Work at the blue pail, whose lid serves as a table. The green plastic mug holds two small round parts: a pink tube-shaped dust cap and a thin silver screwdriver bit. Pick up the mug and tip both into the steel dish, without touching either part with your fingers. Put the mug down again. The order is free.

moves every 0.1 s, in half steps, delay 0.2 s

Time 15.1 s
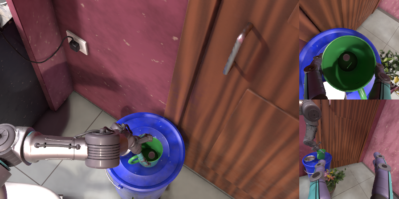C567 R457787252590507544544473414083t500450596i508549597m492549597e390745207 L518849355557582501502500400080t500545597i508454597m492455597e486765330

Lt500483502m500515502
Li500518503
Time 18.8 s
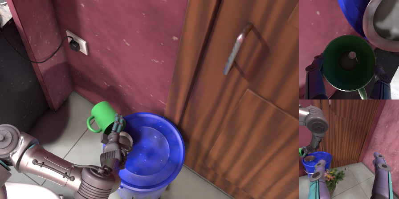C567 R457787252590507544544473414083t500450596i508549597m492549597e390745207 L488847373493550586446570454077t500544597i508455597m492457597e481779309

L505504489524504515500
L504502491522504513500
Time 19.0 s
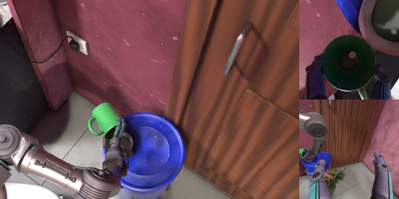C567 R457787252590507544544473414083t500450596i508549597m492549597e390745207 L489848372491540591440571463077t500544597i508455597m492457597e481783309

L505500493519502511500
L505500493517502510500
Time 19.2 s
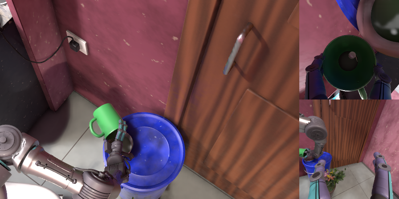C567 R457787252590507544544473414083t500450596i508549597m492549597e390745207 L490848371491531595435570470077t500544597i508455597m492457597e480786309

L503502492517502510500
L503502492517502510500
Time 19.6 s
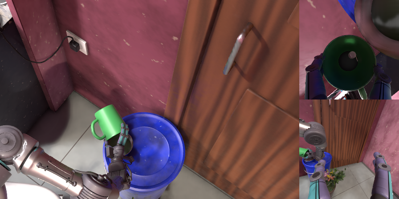C567 R457787252590507544544473414083t500450596i508549597m492549597e390745207 L491849369490518598430568481077t500544597i508455597m492457597e478792309

L503502495517500510500
L503502495516500509500
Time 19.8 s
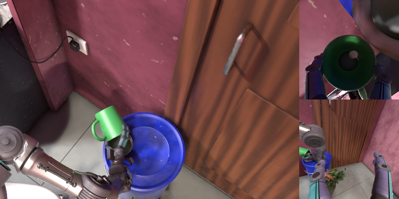C567 R457787252590507544544473414083t500450596i508549597m492549597e390745207 L491849369490512599428567484077t500544597i508455597m492457597e478793309

L502500494514500508500
L501500496
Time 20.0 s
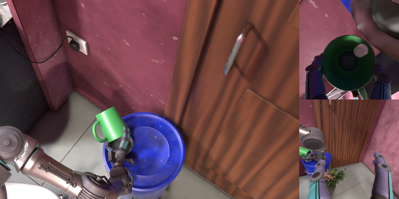C567 R457787252590507544544473414083t500450596i508549597m492549597e390745207 L492849368489504599425565489077t500544597i508455597m492457597e477798310

hold
hold
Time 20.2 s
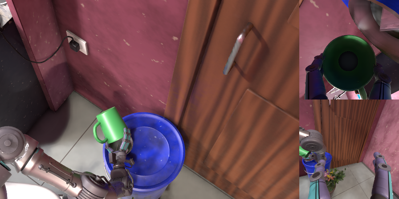C567 R457787252590507544544473414083t500450596i508549597m492549597e390745207 L492849367489499599423563492077t500544597i508455597m492457597e476799311

hold
hold
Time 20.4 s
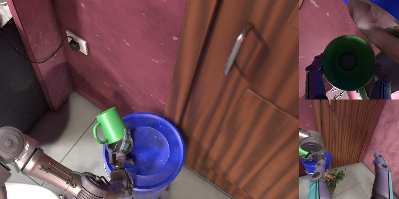C567 R457787252590507544544473414083t500450596i508549597m492549597e390745207 L492849367489499599423563492077t500544597i508455597m492457597e476800311

hold
L498498503493500495500
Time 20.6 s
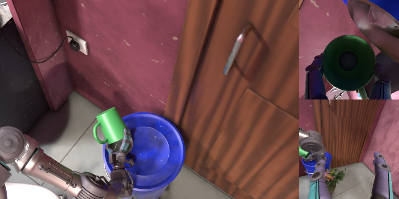C567 R457787252590507544544473414083t500450596i508549597m492549597e390745207 L492849367489499599423563492077t500544597i508455597m492457597e476799311

L497496508484500491500
L495496511475500487500
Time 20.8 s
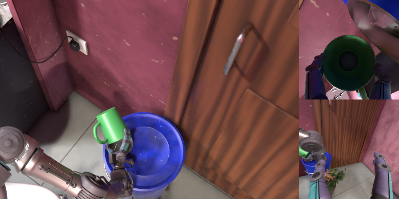C567 R457787252590507544544473414083t500450596i508549597m492549597e390745207 L492849367489501599424564491077t500544597i508455597m492457597e476799310

L494496513470500484500e518450496
L494496513469498481500
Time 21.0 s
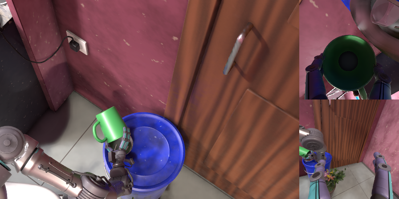C567 R457787252590507544544473414083t500450596i508549597m492549597e390745207 L491849369490510599427566485077t500544597i508455597m492457597e478794309

L494496513469496481500
L491496513468496482500
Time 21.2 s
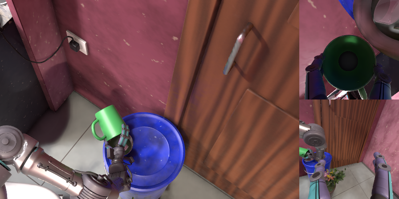C567 R457787252590507544544473414083t500450596i508549597m492549597e390745207 L491849370490523597432569477077t500544597i508455597m492457597e480789309

L491494513468496482500
L491490513469494481500
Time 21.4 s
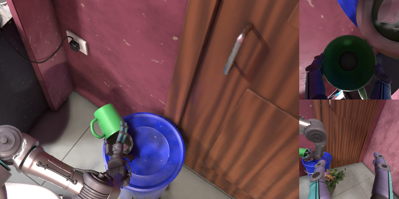C567 R457787252590507544544473414083t500450596i508549597m492549597e390745207 L490848371491534593437571468077t500544597i508455597m492457597e481784309

L492484511469494481500
L495478511469494481500
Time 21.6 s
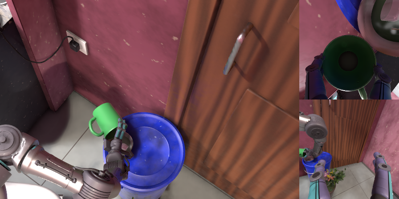C567 R457787252590507544544473414083t500450596i508549597m492549597e390745207 L489848373492546589443571458077t500544597i508455597m492457597e481780309

L496474509469494481500
L498474506469494481500
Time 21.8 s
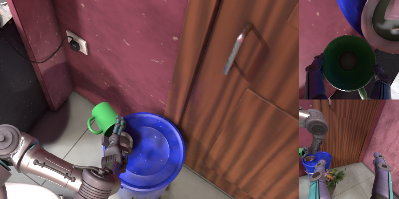C567 R457787252590507544544473414083t500450596i508549597m492549597e390745207 L488846374494556583449569449077t500544597i508455597m492457597e482775309

L504474501471494479500
L512476496471494479500
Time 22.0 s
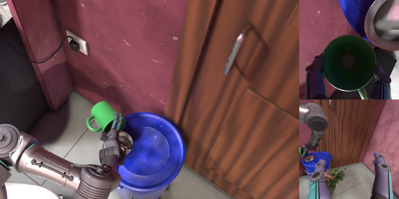C567 R457787252590507544544473414083t500450596i508549597m492549597e390745207 L488843374496565575455566440077t500544597i508455597m492457597e482771309

L517478493471494479500t500485503i500518503
L523480489472494478500
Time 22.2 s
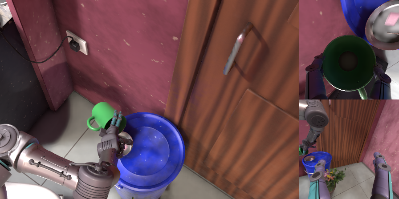C567 R457787252590507544544473414083t500450596i508549597m492549597e390745207 L489841374500574568462563432077t500544597i508455597m492457597e482766310

L529482484472494478500
L533486482472494478500e500460524
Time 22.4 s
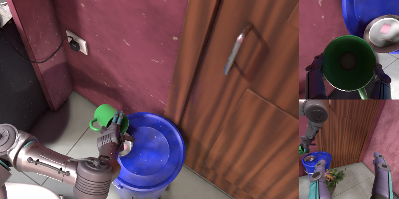C567 R457787252590507544544473414083t500450596i508549597m492549597e390745207 L492839372505580560469558425077t500545597i508455597m492457597e482762312

L537488479472496478500e499466526
L539490476472496478500e498468528
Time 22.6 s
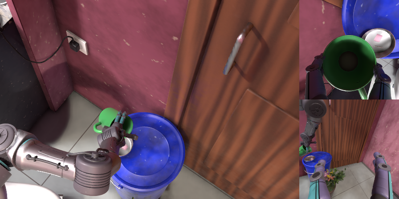C567 R457787252590507544544473414083t500450596i508549597m492549597e390745207 L495837370511585551475552418077t500545597i508455597m492457597e482757315

L540490475472494478500e498472528
L541492473473494476500e498478523
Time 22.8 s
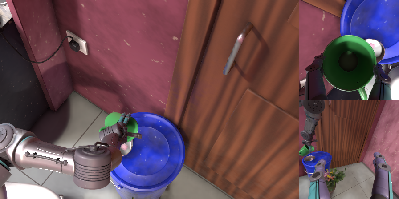C567 R457787252590507544544473414083t500450596i508549597m492549597e390745207 L498836368516588544479547414077t500545597i508455597m492457597e482755316

L541496470473494476500e499486522
L540498472473494476500e502494518
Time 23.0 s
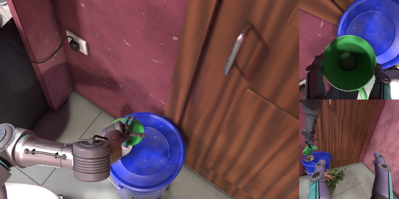C567 R457787252590507544544473414083t500450596i508549597m492549597e390745207 L504835365525591533487537408077t500545597i508455597m492457597e481751321

L537500475473494476500e504500515
L533506477473494476500e507512510
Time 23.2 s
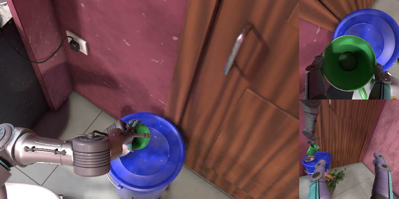C567 R457787252590507544544473414083t500450596i508549597m492549597e390745207 L508835362531591526491531405077t500545597i508455597m492457597e481750322

L529516479474494474500e510522510
L526528481474494474500e514536512
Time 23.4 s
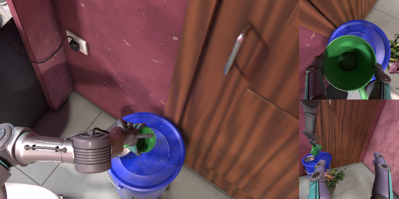C567 R457787252590507544544473414083t500450596i508549597m492549597e390745207 L513836359540590516496519402077t500545597i508455597m492457597e482751324

L519538487476496475500e517548514
L513544492481498482500e515550513
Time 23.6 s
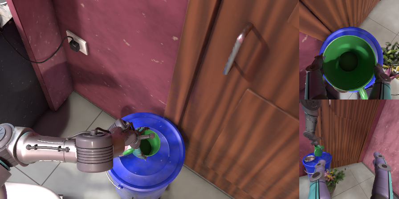C567 R457787252590507544544473414083t500450596i508549597m492549597e390745207 L516839356549587508500510400077t500545597i508455597m492457597e483755325

L505546496489498487500
L500534500495498494500
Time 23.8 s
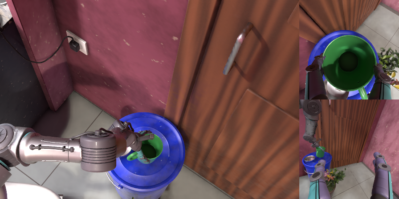C567 R457787252590507544544473414083t500450596i508549597m492549597e390745207 L517844355555583503501502400077t500545597i508455597m492457597e485760327

L500518500
L500508500
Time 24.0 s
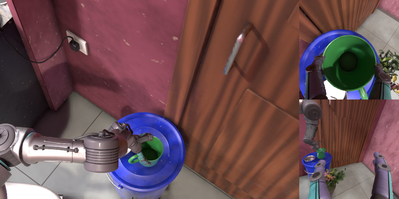C567 R457787252590507544544473414083t500450596i508549597m492549597e390745207 L518848355557582501502500400077t500545597i508455597m492457597e486765327

hold
hold
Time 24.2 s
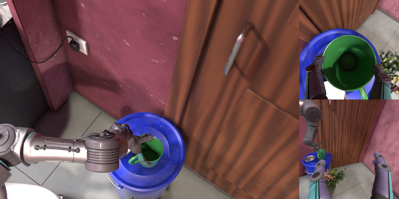C567 R457787252590507544544473414083t500450596i508549597m492549597e390745207 L518849355557582501502500400077t500545597i508455597m492457597e486765328

Lt500500501i500498500m500499501
Lt500506499i500494498m500494499
Li500492497m500492498
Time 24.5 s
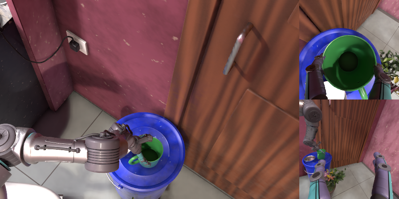C567 R457787252590507544544473414083t500450596i508549597m492549597e390745207 L518849355557582501502500400078t500545596i508455597m492456597e486765328

Lt500504499i500491497m500490496
Lt500504498i500494498
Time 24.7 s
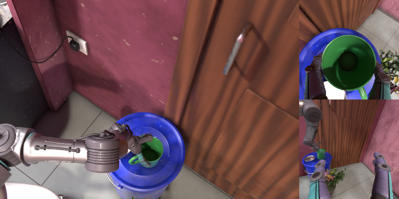C567 R457787252590507544544473414083t500450596i508549597m492549597e390745207 L518849355557582501502500400083t500549596i508451596m492453597e486765328

L499500502t500505497m500494497
Lt500506497i500497499m500496498
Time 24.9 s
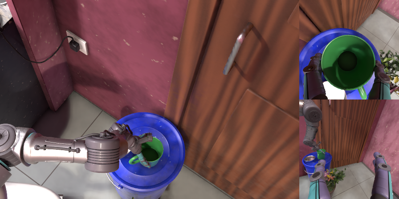C567 R457787252590507544544473414083t500450596i508549597m492549597e390745207 L518849355557582501502500400083t500552595i508445594m492446595e486765328

Li500498499
Lt500503498
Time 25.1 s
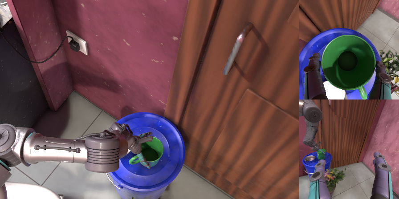C567 R457787252590507544544473414083t500450596i508549597m492549597e390745207 L517849355557582501502500400083t500554594i508444594m492445594e486766328

hold
hold
L488482499
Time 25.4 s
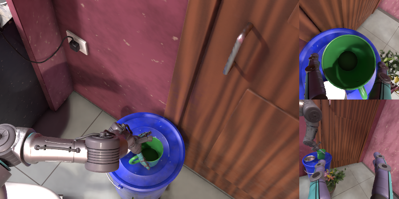C567 R457787252590507544544473414083t500450596i508549597m492549597e390745207 L517849355557582501502500400083t500557592i508443593m492443593e486766328

L477462498
L467442498
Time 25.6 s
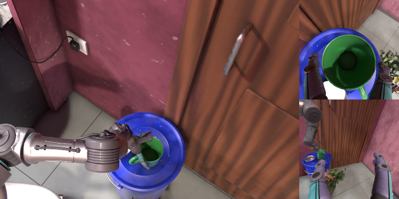C567 R457787252590507544544473414083t500450596i508549597m492549597e390745207 L517848355557582501502500400083t500558591i508443593m492443593e486764327

L460430501e482436487
L458424500e476432485
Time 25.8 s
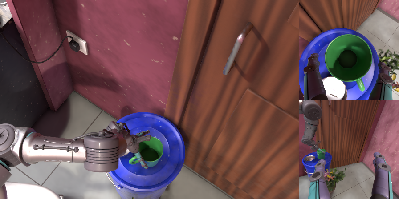C567 R457787252590507544544473414083t500450596i508549597m492549597e390745207 L514843355557582501502500400083t500558591i508443593m492443593e485758327

L464426499e471432489
L471438499
